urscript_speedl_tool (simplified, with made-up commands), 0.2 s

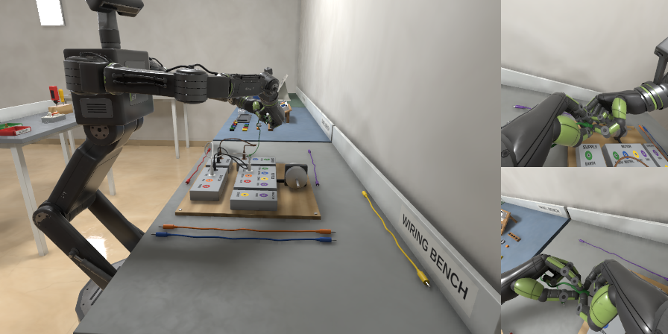R 61 240 1217, -45 68 58, 89 38 26, 0, tips 18 35 106, 19 56 108, 7 45 63, -10 43 56, -22 42 51. L 59 225 1232, 12 48 -87, -99 10 -9, 2, tips 15 -38 125, 25 -54 126, 6 -55 125, -10 -41 57, -21 -41 52. Base. Camera 407, 0 33 94, 100 0 0

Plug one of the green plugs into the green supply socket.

right: speedl(in_tool([0.000, 0.000, 0.000, 0.00, 0.00, 0.00]), a=5)
right: rq_move(255)
right: set_thumb([0.000, 0.000, 0.000])
right: set_index([0.000, 0.000, 0.000])
right: set_middle([0.000, 0.000, 0.000])
right: set_ring([0.000, 0.000, 0.000])
right: set_little([0.000, 0.000, 0.000])
left: speedl(in_tool([0.000, 0.000, 0.000, 0.00, 0.00, 0.00]), a=5)
left: rq_move(255)
left: set_thumb([0.000, 0.000, 0.000])
left: set_index([0.000, 0.000, 0.000])
left: set_middle([0.000, 0.000, 0.000])
left: set_ring([0.000, 0.000, 0.000])
left: set_little([-0.002, -0.006, -0.004])
set_base([0.000, 0.000, 0.00])
